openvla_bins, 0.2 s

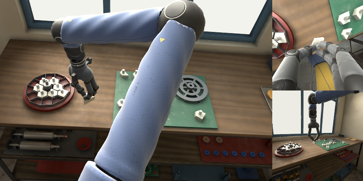R -231 16 1111, 3 71 71, 89 30 -34, 1, tips 0 -15 176, 15 13 178, -15 5 176. Base. Camera 986, 7 -67 -74

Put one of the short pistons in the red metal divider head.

84 120 131 126 132 133 0 128 128 128 128 128 128 128 128 128 128 128 128
